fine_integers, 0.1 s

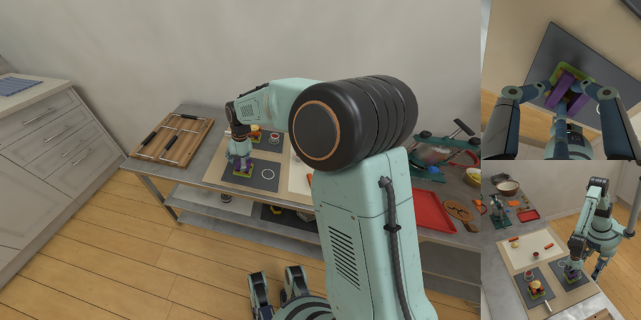R 501 139 54, -1 0 -100, -38 -92 0, 35, tips 0 -26 146, 21 14 146, -21 13 146. Base. Camera 60 199 581, 66 -9 -75, -14 -99 0
50055,13852,5377,30819,-6086,-109,3527,0,-2614,14640,2145,1369,14589,-2149,1340,14622,0,0,0

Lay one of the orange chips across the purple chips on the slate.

50058,13853,5637,30819,-6087,-108,3733,0,-2672,14638,2277,1313,14637,-2257,1387,14633,-1,-1,0
